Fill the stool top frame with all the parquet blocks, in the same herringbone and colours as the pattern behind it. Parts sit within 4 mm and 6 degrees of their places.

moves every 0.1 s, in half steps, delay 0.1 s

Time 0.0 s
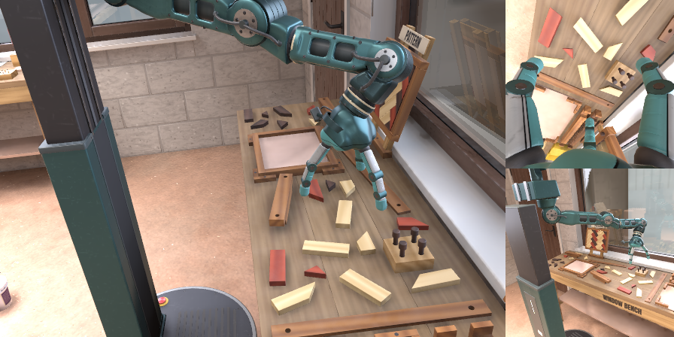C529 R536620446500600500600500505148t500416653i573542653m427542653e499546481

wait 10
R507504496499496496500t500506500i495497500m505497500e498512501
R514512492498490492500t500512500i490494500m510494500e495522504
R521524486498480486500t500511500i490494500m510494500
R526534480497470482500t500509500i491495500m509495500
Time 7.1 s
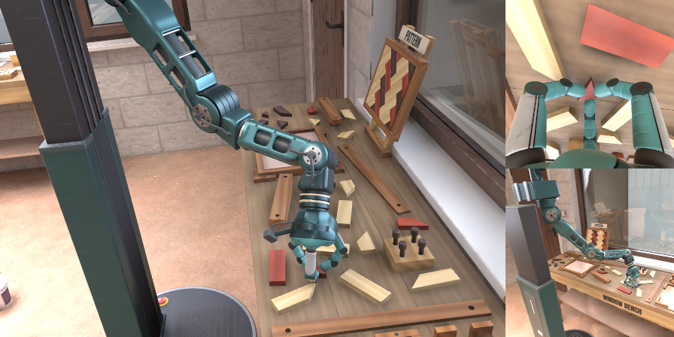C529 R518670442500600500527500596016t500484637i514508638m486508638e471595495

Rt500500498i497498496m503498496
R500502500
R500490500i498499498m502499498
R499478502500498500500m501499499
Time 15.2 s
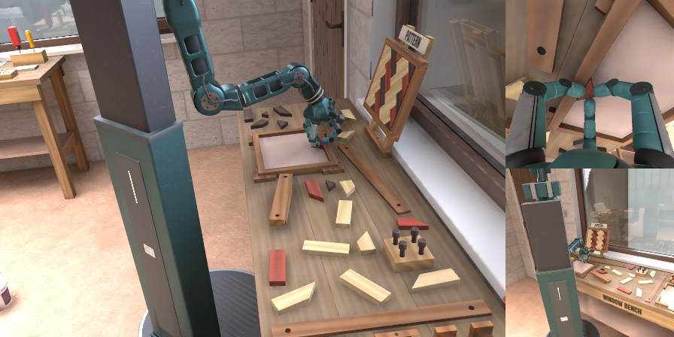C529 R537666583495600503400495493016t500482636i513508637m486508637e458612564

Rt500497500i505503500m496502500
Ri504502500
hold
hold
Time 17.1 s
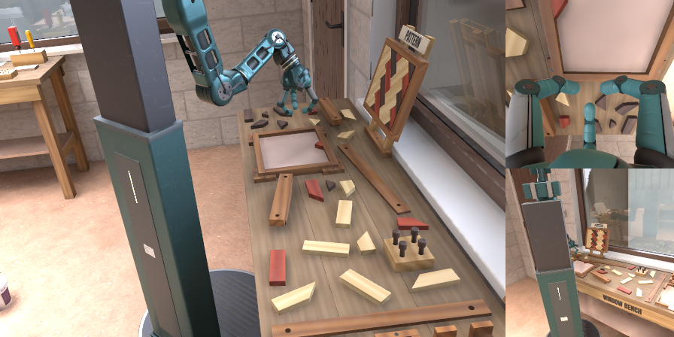C529 R521650615499600501411498545036t500474637i523513637m477513637e463610576

R460528586499542498500
R466538570499534498500
R476542548500524500500
R488540530501516502500
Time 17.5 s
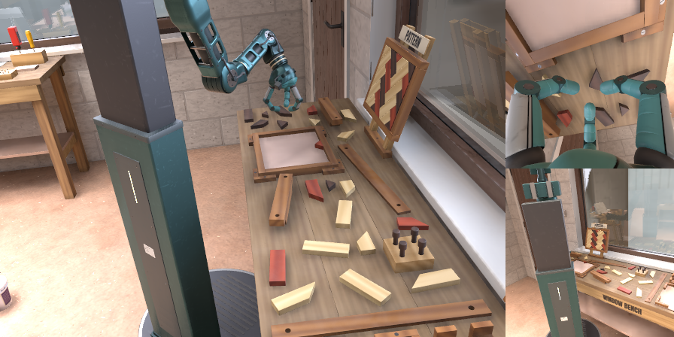C529 R513655633500600500428500570036t500474637i523513637m477513637e466606589

R494530514501508502500
R499518504
R500508500502500499500
R500502500
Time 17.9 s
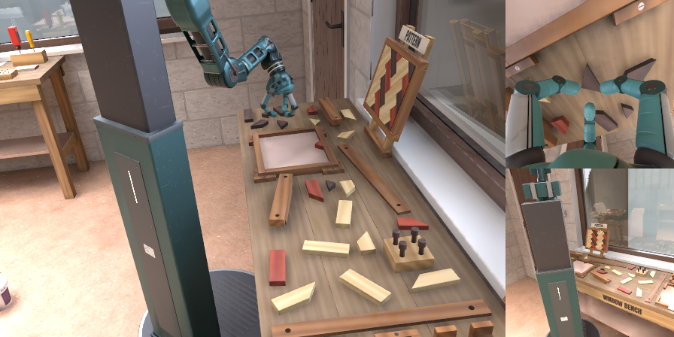C529 R511662637499600499434500575036t500474637i523513637m477513637e467604593

hold
hold
hold
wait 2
R501508502
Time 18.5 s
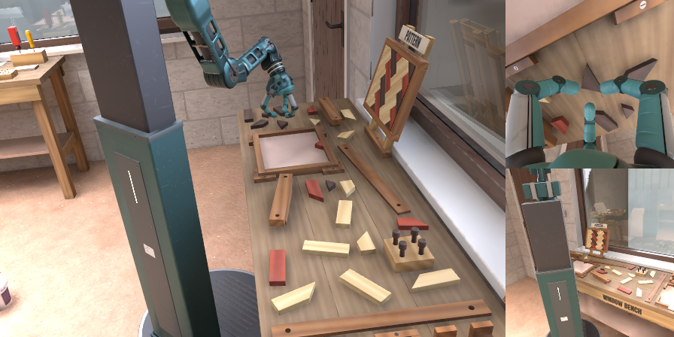C529 R511662637500600500434500575036t500474637i523513637m477513637e467604593

R502516501
R502526501
R502530501
R501528502
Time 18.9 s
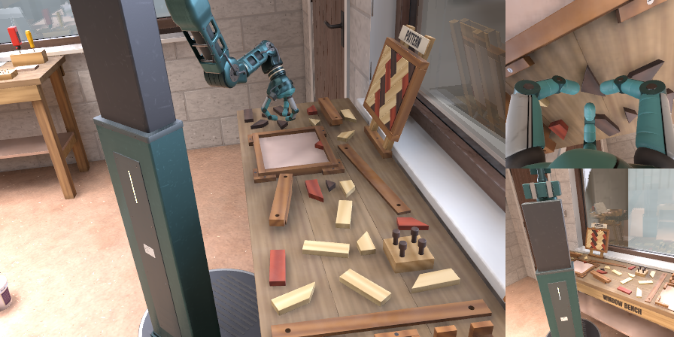C529 R511666637500600500434500575036t500474637i523513637m477513637e467604593

R500522500500498500500
R500514500
R500508500t500505500i497498500m503498500
Rt500507500i495497500m505497500
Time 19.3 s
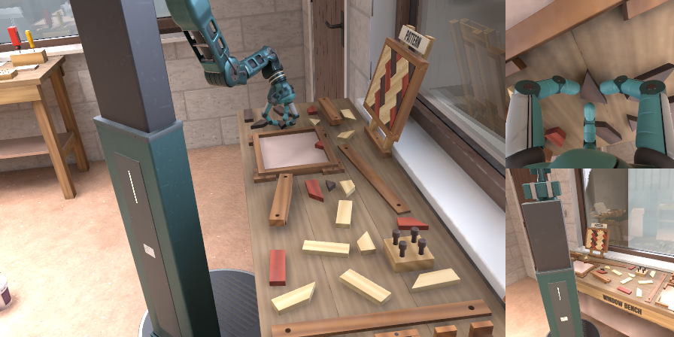C529 R512670638500600500433500574036t500474637i523513637m477513637e468604594

hold
Rt500504499i495497499m505497499
Rt500498499i500500499m505497499
Rm505497500
